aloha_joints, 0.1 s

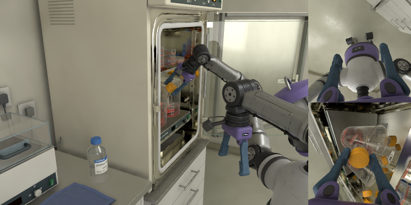R joints 29 134 6 91 -74 93 150, 313 -580 307, 46 -47 -75, 27 -73 62, 50. L joints 150 2 -98 77 -30 98 -104, 304 -52 209, 0 0 -100, 0 -100 0, 100. Torso joints 42. Camera 710 555 607, -25 -92 -30, -96 27 -1
[2.620, 0.030, -1.712, 1.350, -0.526, 1.717, -1.817, 1.00, 0.512, 2.342, 0.100, 1.593, -1.285, 1.626, 2.616, 0.50, 0.042]

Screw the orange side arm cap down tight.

[2.620, 0.030, -1.712, 1.352, -0.526, 1.715, -1.816, 1.00, 0.512, 2.344, 0.098, 1.589, -1.278, 1.629, 2.706, 0.30, 0.043]
